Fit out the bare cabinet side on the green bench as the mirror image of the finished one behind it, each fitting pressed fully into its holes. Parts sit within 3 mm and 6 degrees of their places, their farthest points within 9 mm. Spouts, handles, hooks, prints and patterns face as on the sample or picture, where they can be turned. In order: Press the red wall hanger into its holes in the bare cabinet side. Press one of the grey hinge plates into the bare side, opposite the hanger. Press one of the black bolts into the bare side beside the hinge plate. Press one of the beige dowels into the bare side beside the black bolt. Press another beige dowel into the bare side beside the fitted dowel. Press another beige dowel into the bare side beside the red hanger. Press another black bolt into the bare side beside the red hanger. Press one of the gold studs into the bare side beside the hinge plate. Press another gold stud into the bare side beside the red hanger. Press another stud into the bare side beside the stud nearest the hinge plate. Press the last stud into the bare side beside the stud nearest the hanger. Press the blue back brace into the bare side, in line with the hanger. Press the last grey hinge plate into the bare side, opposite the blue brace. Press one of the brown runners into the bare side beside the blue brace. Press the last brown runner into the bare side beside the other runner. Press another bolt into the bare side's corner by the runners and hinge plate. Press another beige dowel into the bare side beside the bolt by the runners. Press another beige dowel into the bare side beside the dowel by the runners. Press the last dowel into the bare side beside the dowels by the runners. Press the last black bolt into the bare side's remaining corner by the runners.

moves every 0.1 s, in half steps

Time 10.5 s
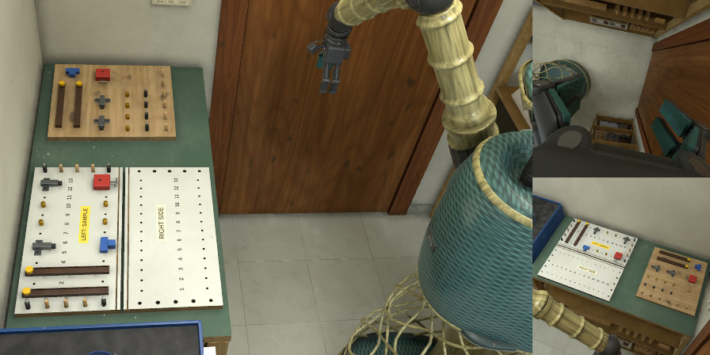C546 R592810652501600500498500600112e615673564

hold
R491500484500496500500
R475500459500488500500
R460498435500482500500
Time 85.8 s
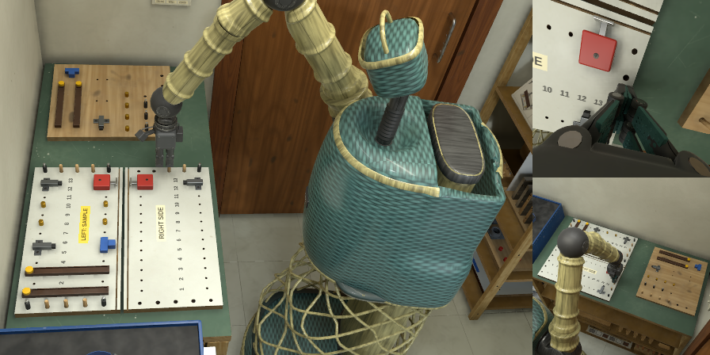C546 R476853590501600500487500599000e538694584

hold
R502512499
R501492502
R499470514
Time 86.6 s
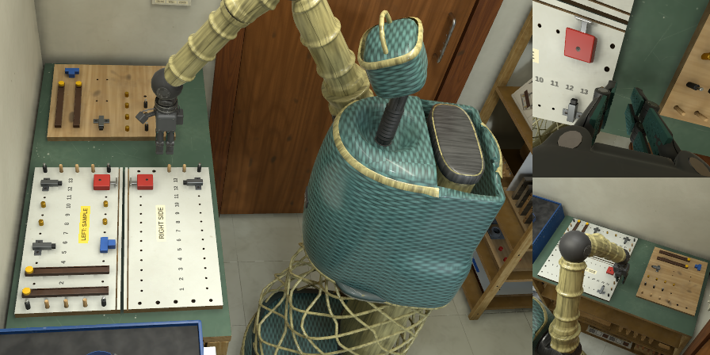C546 R474846603500600500486500599030e543690592

R485498602e487504564
R487498601e487506564
R485500602e488508561
R484500600e490510560
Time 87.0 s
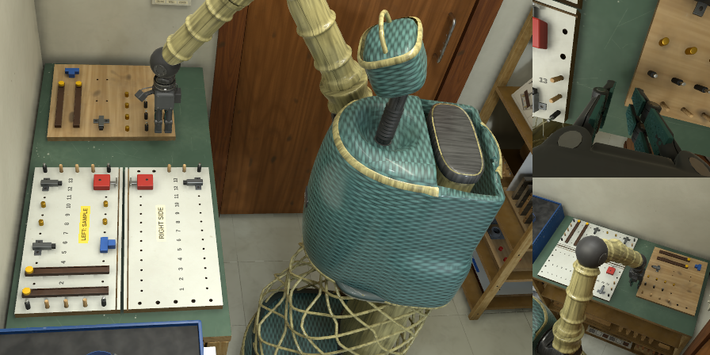C546 R470846625500600500486500599030e540691607

R484500600500498500500e490512560
R487500601e490512560
R486500599e491514559
R483498598503500501500e493516558
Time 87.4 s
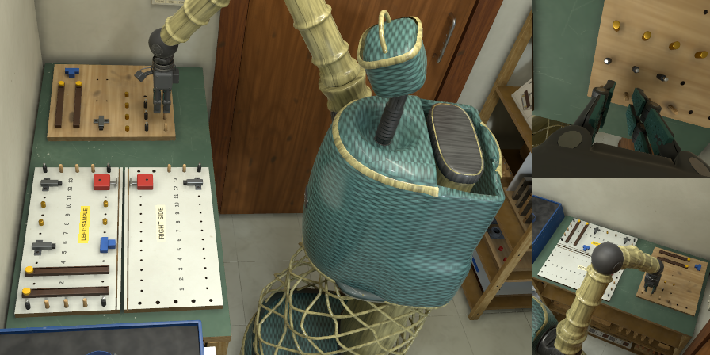C546 R467846648500600499485501599030e538694622

R485498597e495516557
R486500595e494518556
R488504586e492520552
R491510571e491520542
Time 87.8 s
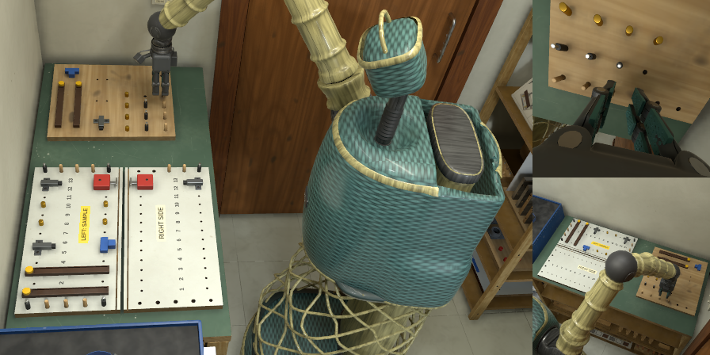C546 R464846668500600499485501599030e537698635

R492514552
R494518526
R497518506
R501512497
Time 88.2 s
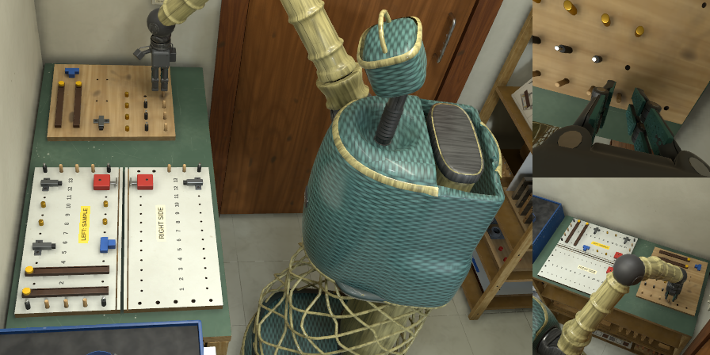C546 R462850676500600500485500599030e534702640

hold
hold
hold
hold
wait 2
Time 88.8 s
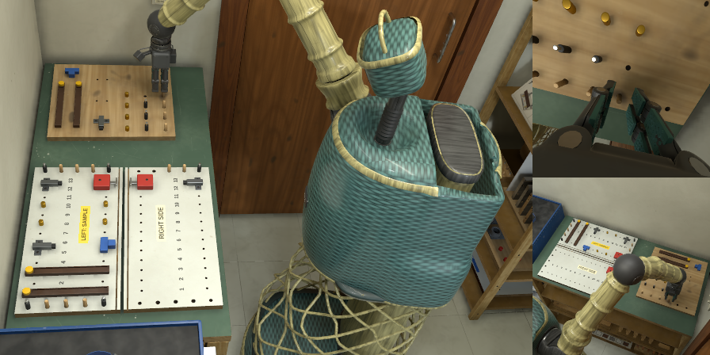C546 R463850675500600500486500599030e534702640

R499516498
R497532499
R497536499
R498528501
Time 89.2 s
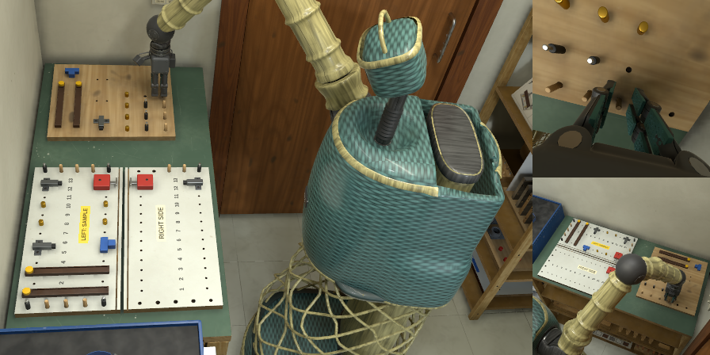C546 R462856675500600500486500599030e531705641

R502514499
R502506499
hold
hold
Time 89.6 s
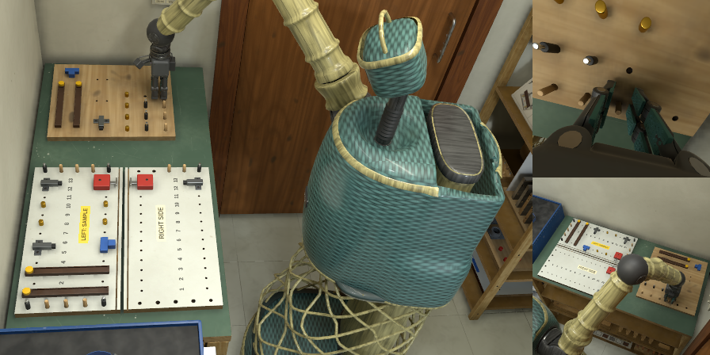C546 R462858675500600500486500599030e530706642

R500500500500498500470
hold
hold
hold
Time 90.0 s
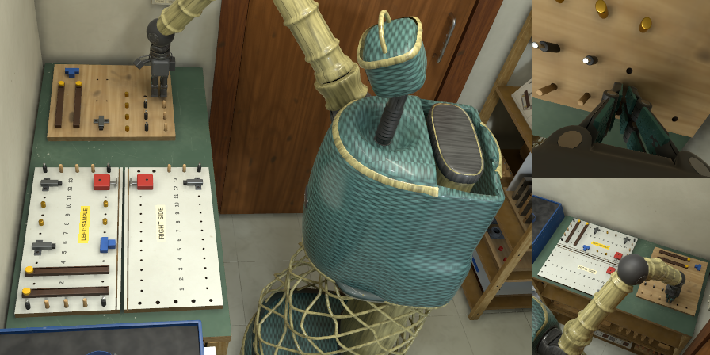C546 R462858676500600500485500599009e530706642

hold
hold
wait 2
R501486497
R501470497
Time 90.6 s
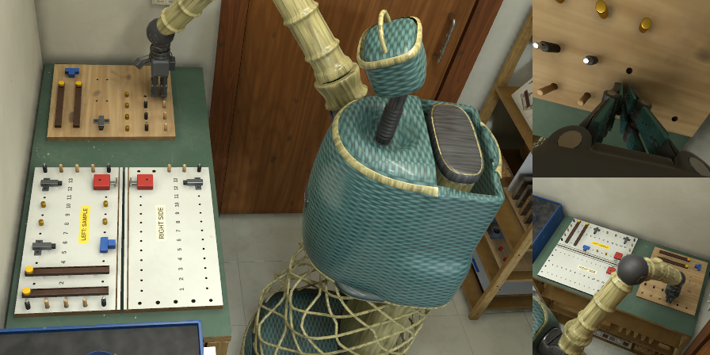C546 R462857675500600500485500599008e530705642

R501452497
R502442492
R503446460
R502456421500502500500
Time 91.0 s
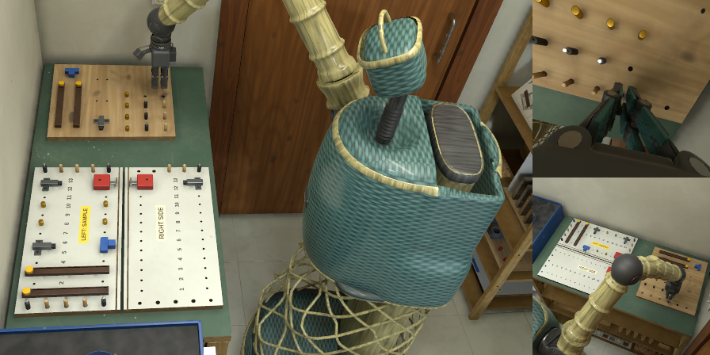C546 R463846672500600500485500599008e536699637

R501472397
R502488387
R503500389
R501502390
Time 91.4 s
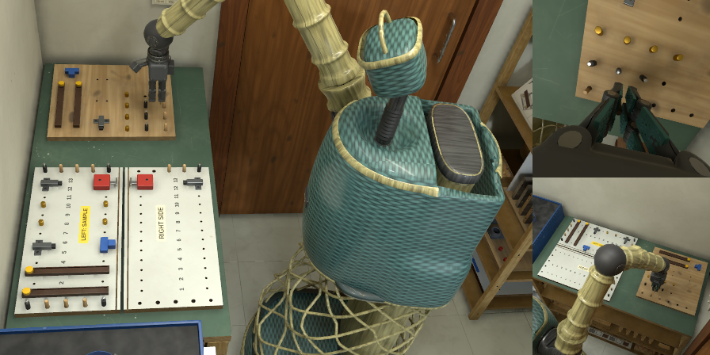C546 R463843649500600501486499599008e538694621

R502500387e501490427
R504498386
R505500388
R503500389
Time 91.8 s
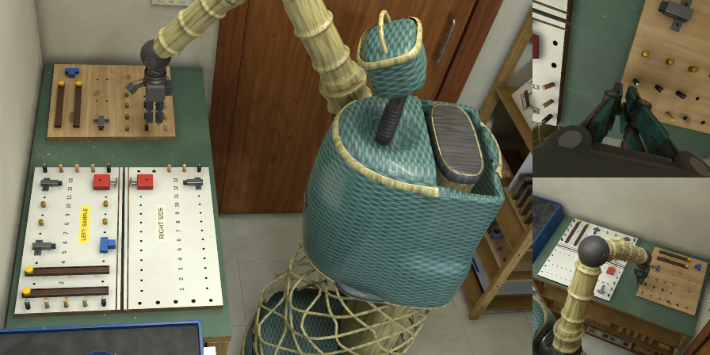C546 R464843624500600501486499599008e538692604

R503500389
R502500387
R504506391498502501500
R503514401
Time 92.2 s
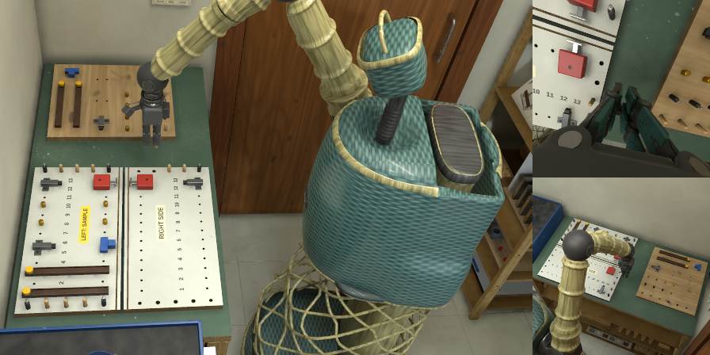C546 R464843600500600501486499599008e540692588

R502530428
R501542456
R499540482
R498528496
